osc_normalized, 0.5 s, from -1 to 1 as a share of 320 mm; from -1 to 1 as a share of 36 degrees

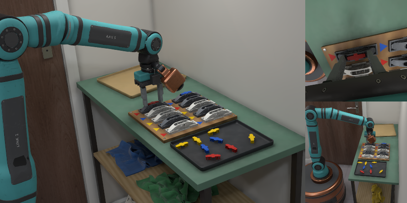R 618 184 47, 0 0 -100, 100 5 0, 53. Camera -30 -1305 761, 36 84 -40, 90 -43 -9

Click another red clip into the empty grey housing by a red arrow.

[0.027, -0.154, 0.076, -0.001, 0.002, -0.347, 0.04]
